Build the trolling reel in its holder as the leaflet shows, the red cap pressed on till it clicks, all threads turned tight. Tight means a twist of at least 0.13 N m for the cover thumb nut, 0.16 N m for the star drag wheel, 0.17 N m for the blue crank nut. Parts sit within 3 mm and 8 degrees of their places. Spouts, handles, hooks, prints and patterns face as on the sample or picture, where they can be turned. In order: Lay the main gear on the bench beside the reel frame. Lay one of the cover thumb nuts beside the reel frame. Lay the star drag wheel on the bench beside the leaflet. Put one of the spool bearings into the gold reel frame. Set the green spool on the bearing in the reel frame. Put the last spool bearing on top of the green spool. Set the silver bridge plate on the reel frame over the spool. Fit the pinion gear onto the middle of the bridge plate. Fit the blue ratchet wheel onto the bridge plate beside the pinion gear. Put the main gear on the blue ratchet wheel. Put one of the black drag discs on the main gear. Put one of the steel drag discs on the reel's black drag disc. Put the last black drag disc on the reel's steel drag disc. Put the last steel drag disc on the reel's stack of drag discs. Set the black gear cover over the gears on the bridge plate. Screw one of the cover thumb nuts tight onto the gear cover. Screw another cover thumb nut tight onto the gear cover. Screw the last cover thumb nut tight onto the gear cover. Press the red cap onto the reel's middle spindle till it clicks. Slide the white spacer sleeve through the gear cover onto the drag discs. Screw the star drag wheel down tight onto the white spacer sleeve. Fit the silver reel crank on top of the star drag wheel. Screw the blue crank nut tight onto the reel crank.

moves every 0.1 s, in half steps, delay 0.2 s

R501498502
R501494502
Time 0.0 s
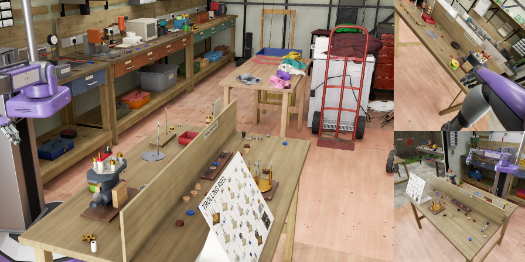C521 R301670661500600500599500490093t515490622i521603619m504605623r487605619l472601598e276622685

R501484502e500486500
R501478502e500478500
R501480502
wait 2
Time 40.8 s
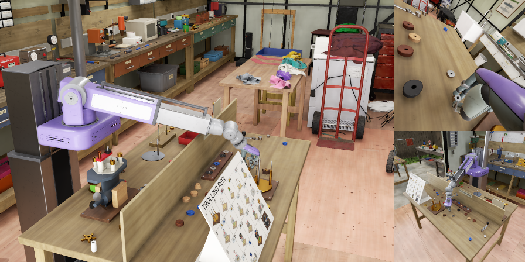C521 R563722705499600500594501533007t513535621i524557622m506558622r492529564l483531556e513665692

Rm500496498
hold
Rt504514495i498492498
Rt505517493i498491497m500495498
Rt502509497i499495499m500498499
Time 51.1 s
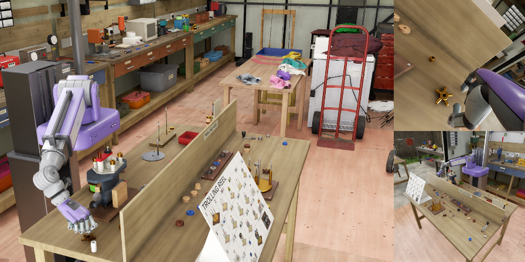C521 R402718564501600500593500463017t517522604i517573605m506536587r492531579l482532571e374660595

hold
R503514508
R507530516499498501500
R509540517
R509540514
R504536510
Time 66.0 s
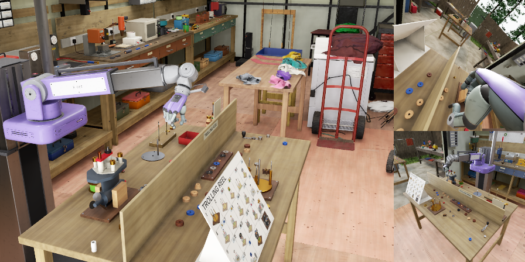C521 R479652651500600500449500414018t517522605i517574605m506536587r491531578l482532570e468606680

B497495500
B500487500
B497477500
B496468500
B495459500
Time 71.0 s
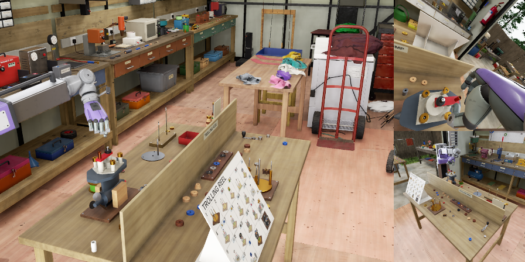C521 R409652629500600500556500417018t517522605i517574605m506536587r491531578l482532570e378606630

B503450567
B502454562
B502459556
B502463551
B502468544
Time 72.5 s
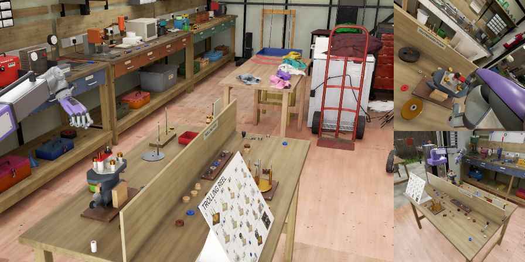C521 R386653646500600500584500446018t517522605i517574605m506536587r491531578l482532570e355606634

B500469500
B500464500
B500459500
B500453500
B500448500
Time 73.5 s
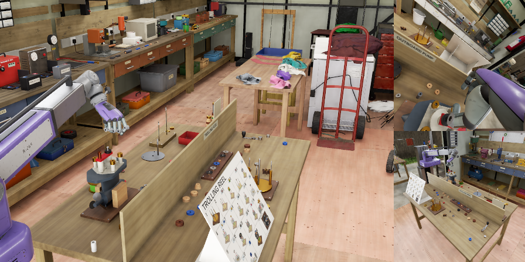C521 R423653631500600500584500446018t517522605i517574605m506536587r491531578l482532570e393606618

B500427500
B500425500
B500423500
B500423500
B500422500
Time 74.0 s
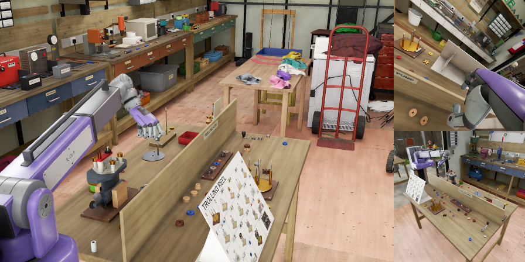C521 R461653615500600500584500446018t517522605i517574605m506536587r491531578l482532570e427606604

B500422500
B500422500
B500424500
B500426500
B500428500
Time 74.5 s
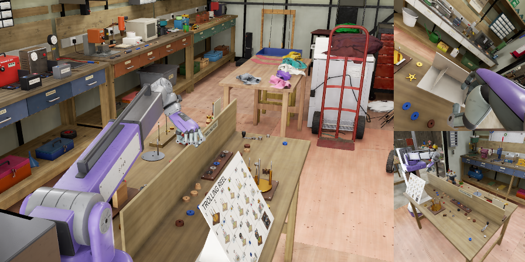C521 R498653600500600500584500446018t517522605i517574605m506536587r491531578l482532570e464606589

B500431500
B500434500
B500438500
B500442500
B500446500
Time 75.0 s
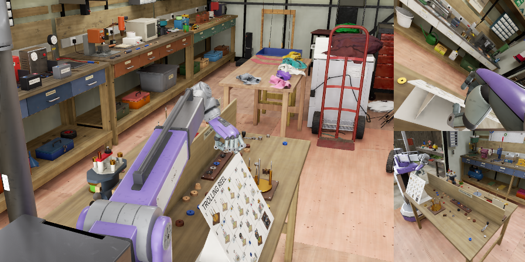C521 R529653588500600500584500446018t517522605i517574605m506536587r491531578l482532570e497606575

B500450500
B500456500
B500462500
B500467500
B500474500
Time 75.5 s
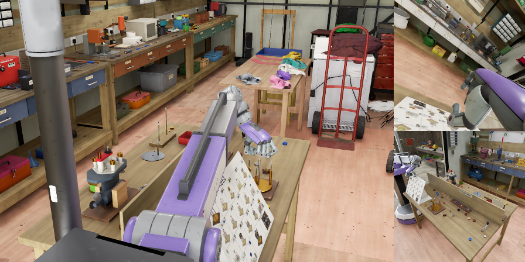C521 R556653576500600500584500446018t517522605i517574605m506536587r491531578l482532570e523606565

B500480500
B500486500
B500492500
B500496501
B500496505
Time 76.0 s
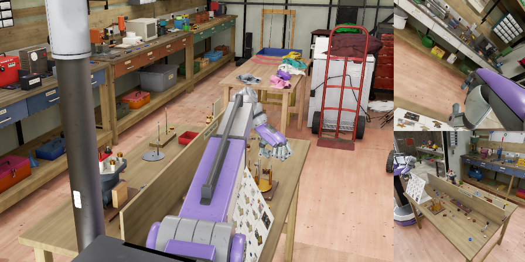C521 R566653572500600500584500446018t517522605i517574605m506536587r491531578l482532570e534606560

B500491512
B500486520
B500480527
B500476534
B501471540
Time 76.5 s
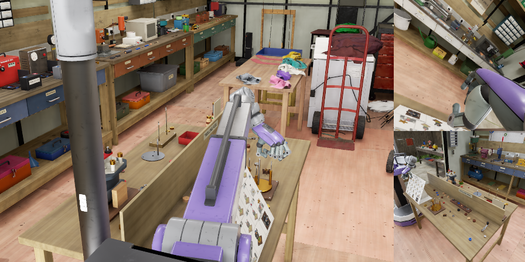C521 R563653573500600500587500450018t517522605i517574605m506536587r491531578l482532570e533606560

B502467547
B502462553
B502459558
B502454564
B503451569
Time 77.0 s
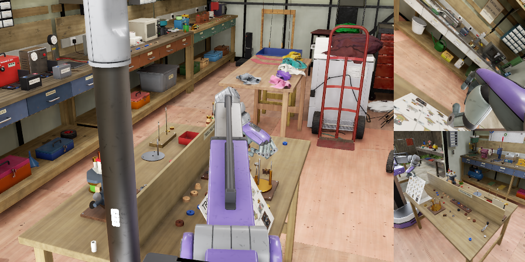C521 R552653577500600500593500464018t517522605i517574605m506536587r491531578l482532570e525606558

B504447574
B504446577
B504443581
B504441583
B505439585
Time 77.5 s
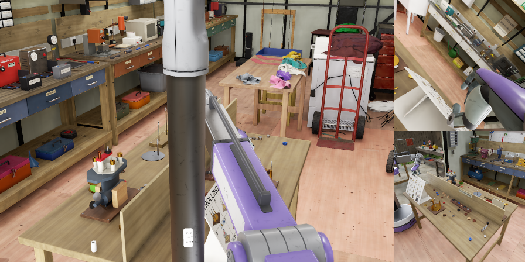C521 R532653578500600499599500490018t517522605i517574605m506536587r491531578l482532570e512606554

B505438587
B505436590
B505437589
B505437588
B505438588
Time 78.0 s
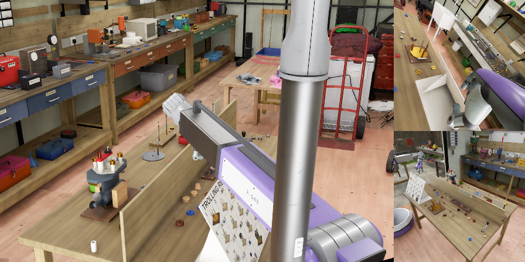C521 R509652573500600500598500521018t517522605i517574605m506536587r491531578l482532570e497606544

B505439587
B505440585
B504441582
B504442581
B504446576
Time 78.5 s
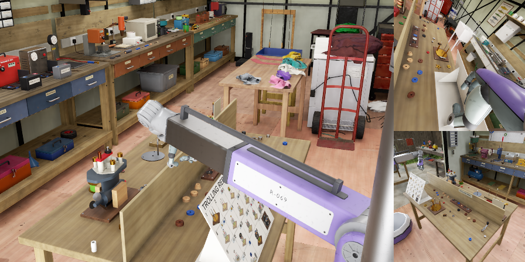C521 R491652563500600500588500547018t517522605i517574605m506536587r491531578l482532570e486606530

B504449572
B503452568
B502455563
B502459558
B502463553
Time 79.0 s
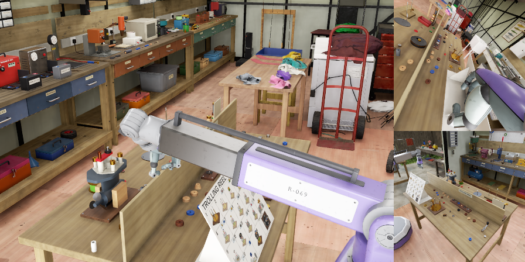C521 R475653547500600500570500571018t517522605i517574605m506536587r491531578l482532570e481606515

B502468545
B501472539
B501476533
B500482526
B500487519
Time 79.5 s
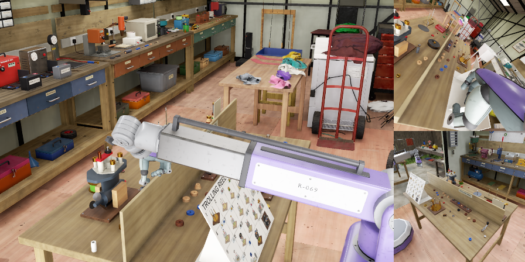C521 R469653537500600500558500581018t517522605i517574605m506536587r491531578l482532570e480606505

B500492512
B500496505
B501493501
B503484499
B504473500
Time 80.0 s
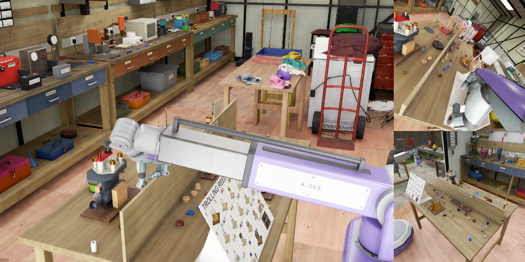C521 R467653532500600500553500585018t517522605i517574605m506536587r491531578l482532570e480606501

R504498507499500501500 B506463500
R503498503 B507453500
B509444500
B510438500
B511434500
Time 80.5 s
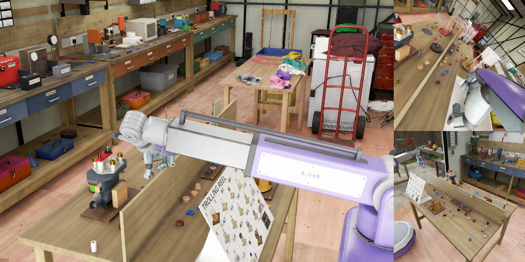C521 R471652550500600500553500585018t517522605i517574605m506536587r491531578l482532570e483606517

B511431501
B511430501
B511430500
B510433500
B510437501
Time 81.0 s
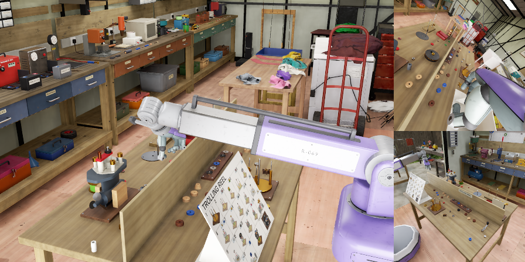C521 R479653584500600500553500585018t517522605i517574605m506536587r491531578l482532570e491606550

B509444501
B508452500
B506461500
B504472500
B503482500
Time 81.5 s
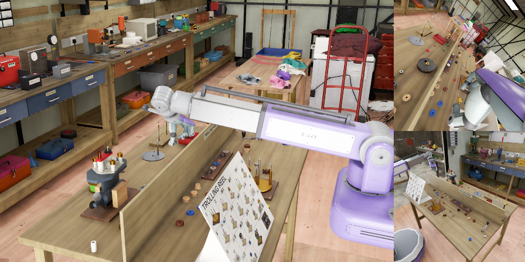C521 R485653611500600499553501585018t517522605i517574605m506536587r491531578l482532570e498606580

hold
hold
hold
hold
hold
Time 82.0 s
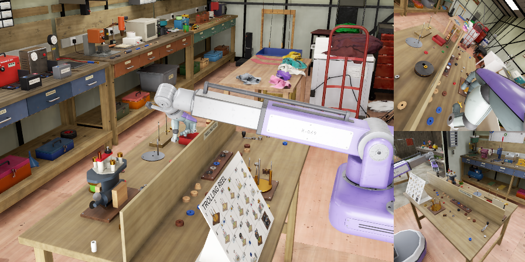C521 R487653619500600499553500585018t517522605i517574605m506536587r491531578l482532570e500606588

B501500500
B506499500
B516497501
B528495502
B538493502
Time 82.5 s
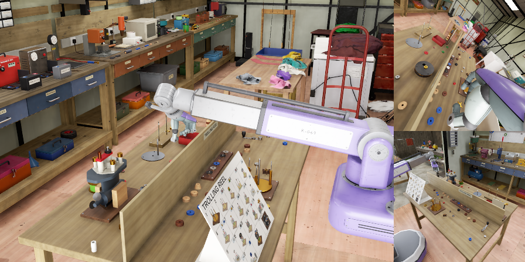C521 R486652619500600500553500585018t517522605i517574605m506536587r491531578l482532570e499606588

B546492502
B553491502
B558490503
B560489503
B560489503
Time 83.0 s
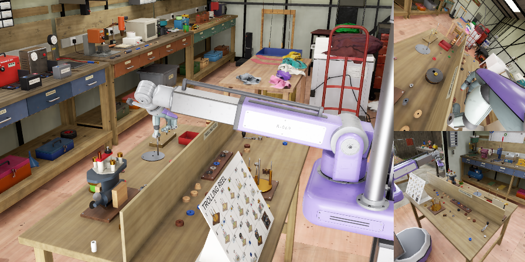C521 R466652630500600500552500585018t517522605i517574605m506536587r491531578l482532570e481606598

B558490503
B553491503
B547492502
B538493501
B528495501
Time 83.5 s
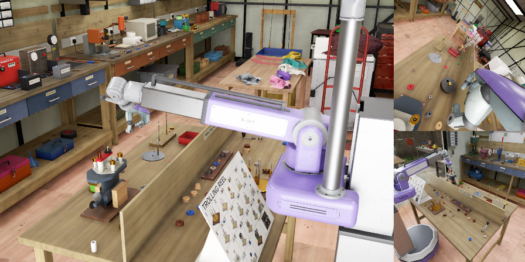C521 R439653644500600499551500586018t517522605i517574605m506536587r491531578l482532570e455606612

B517497501
hold
hold
hold
hold
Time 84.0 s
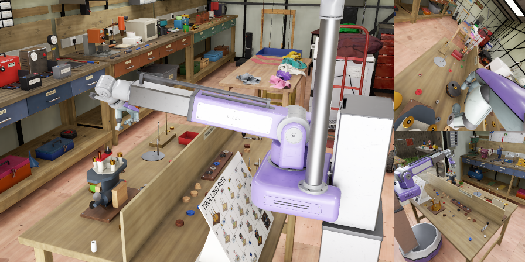C521 R430652649500600499551500586018t517522605i517574605m506536587r491531578l482532570e444606618

hold
hold
hold
E497504
E484523
E465550
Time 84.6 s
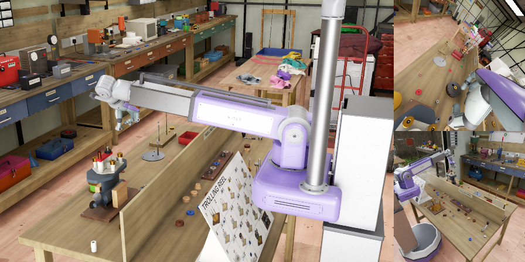C521 R430653649500600500551500586018t517522605i517574605m506536587r491531578l482532570e444606618

E449571
E447574
E462554
hold
hold
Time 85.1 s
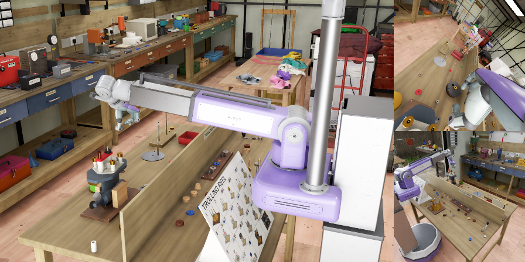C521 R430653649500600500551500586018t517522605i517574605m506536587r491531578l482532570e444606618

hold
hold
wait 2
R498520520500494500500t500501500i500499500
R491544539500486500500t500504499i501495500
R486568559500480500500t500503499i501497499m500500499r500500499l501500500
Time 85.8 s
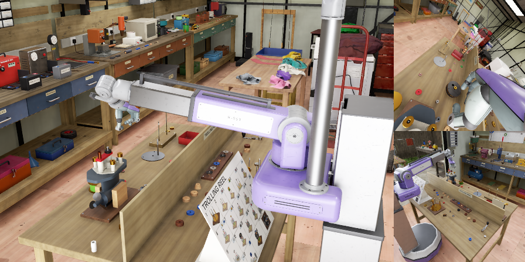C521 R430653649500600500551500586018t517522605i517574605m506536587r491531578l482532570e444606618

R483580571500476500500t500500499i500499500m500501500l500500501
R482588578500472500500t500499500i500499500m500500501
R481592579501470503500t500501500i500497500m500500499l500500499
R481592579501470503500t500501500i500499500m500500501l500501500
R481592579502470501500i500499500m499500500
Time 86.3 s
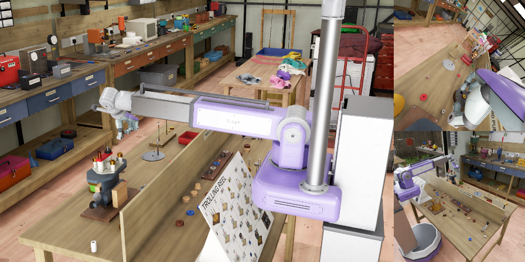C521 R426669662501600499536500593015t517524604i517572605m506537586r491531578l482532570e444620629

R481592579502470501500t500501500m500500501
R481592579501470503500l501500501
R480590581501470503500
R479590578502470501500
R479592578502472501500
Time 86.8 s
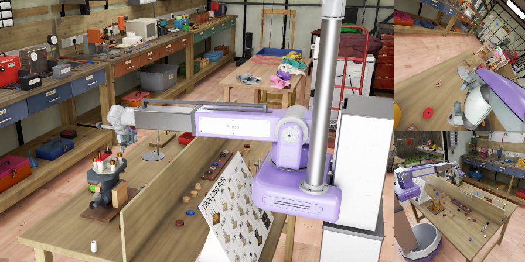C521 R421690680501600500514500599013t517525604i517570605m506536587r491531578l481533570e445640645

R481588575501472503500
R486572564501476503500
R490552548502482501500
R495528527
hold
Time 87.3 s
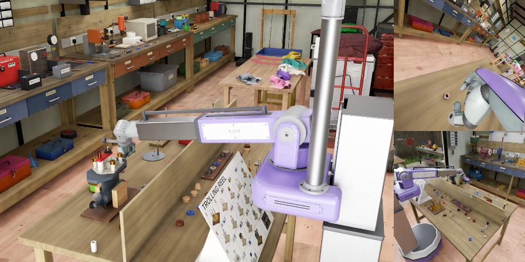C521 R416713699501600500489500599012t517526604i517570605m506536587r491532578l482532570e445659662

R502498501499498502500
hold
hold
hold
hold
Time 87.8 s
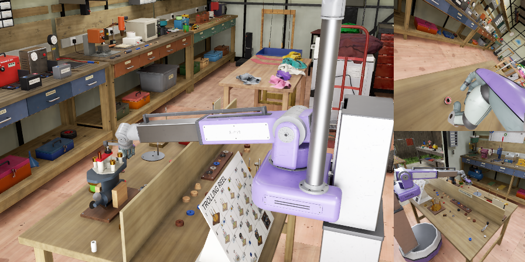C521 R415718703500600500483500599012t517526604i517570605m506536587r491532578l482532570e445662665

hold
R501496498
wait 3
R499514497
R498532496500502500500
R498542496
R498542496
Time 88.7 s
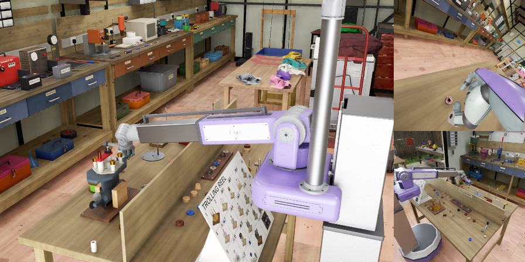C521 R414720703500600500483500599012t517526604i517570605m506536587r491532578l482532570e445663665

R499536497502500501500
R501530498
R502516501
hold
hold
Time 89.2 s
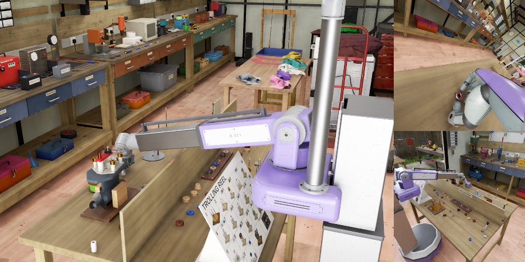C521 R414729702500600500484500599012t517526604i517570605m506536587r491532578l482532570e443672664

R501500498t500503500i500498500
Rt501507500i501494500
Rt500510500i501491499
Rt500506500i500500501
Rt500500499i499500500m500499497r500499497l501500498
Ri500501500m500498496r500499496l501499497
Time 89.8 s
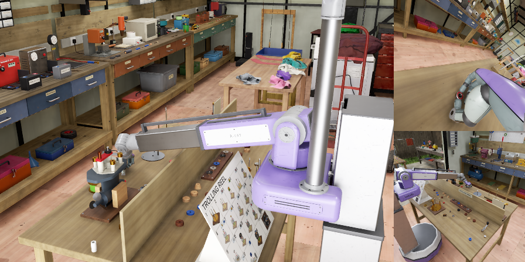C521 R414729702500600501484499599002t517532604i518563604m506536587r491532578l482532570e443672664

Ri500499500m500498496r500499496l501499496
Rt500501500i500498500m500498496r500499496l501499496
Rm500499496r500499496
Rt500502500r500499496l501500498
Rt500502499i500498500m500500497
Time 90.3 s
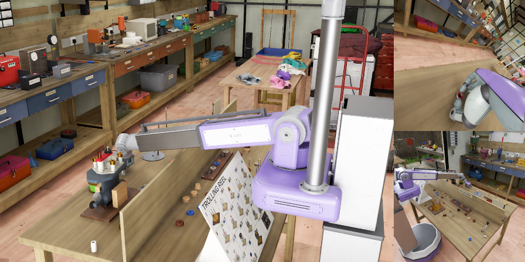C521 R414729702500600500484500599002t517532604i518564604m507534582r492530574l482531566e443672664

R502496501
R502480501t500502499r500500498
R502456501i500498499
R503430499
R503412499t501502500
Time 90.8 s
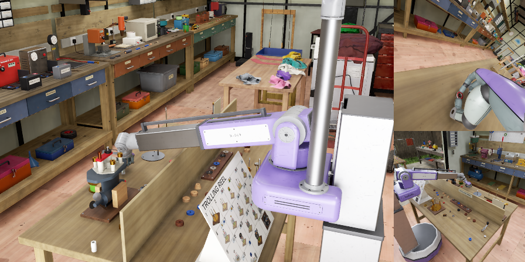C521 R414727703500600500484500599001t517533603i518563605m507534579r492530571l482531564e443671664

R503406499
R500410500
R500424500
R502442501
R503470499
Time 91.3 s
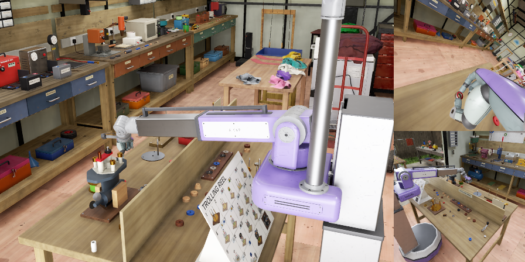C521 R414709702500600500484500599001t518533604i518563604m507534579r492530571l482531564e444654664

R503488499
hold
hold
B497500500
B488500500
B475500500
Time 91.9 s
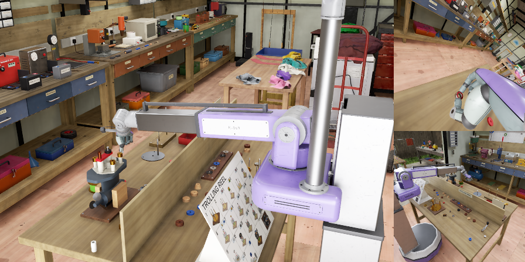C521 R414701702500600500484500599001t518533604i518563604m507534579r492530571l482531564e444648664

B461500500
B450500500
B442500499
B436500499
B434500500
